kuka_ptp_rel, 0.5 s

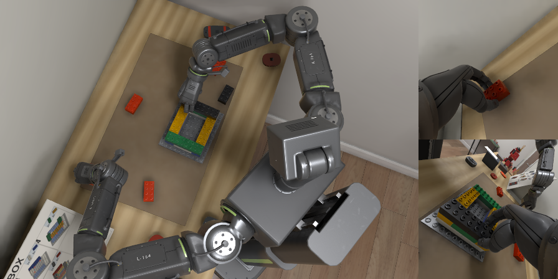R joints 86 47 -99 108 116 -56 -59, 417 -83 70, 0 1 -100, -32 95 1, 25, tips 13 19 104, 21 57 105, 8 57 104, -8 36 47, -19 35 43. L joints 102 62 -127 119 41 -66 102, 494 302 29, 0 0 -100, -89 -46 0, 27, tips 13 -19 104, 20 -58 105, 6 -58 105, -8 -34 49, -18 -34 44. Torso joints 659. Base. Camera 137 322 1346, 12 -27 -96, -73 -67 10

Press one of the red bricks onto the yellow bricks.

R: PTP_REL {A1 0.00, A2 -0.05, A3 0.17, A4 -0.04, A5 0.03, A6 -0.15, A7 0.10}
R: GRIP(10.2)
R: SET_thumb({thumb_x -1.7, thumb_y -4.4, thumb_z 4.6})
R: SET_index({index_x 0.4, index_y 2.6, index_z 1.4})
R: SET_middle({middle_x 0.2, middle_y 2.6, middle_z 1.5})
L: PTP_REL {A1 0.31, A2 0.11, A3 0.10, A4 0.12, A5 0.37, A6 -0.17, A7 -0.31}
L: GRIP(11.9)
L: SET_ring({ring_x 0.1, ring_y -0.9, ring_z -1.2})
L: SET_little({little_x -0.4, little_y -1.2, little_z -1.1})
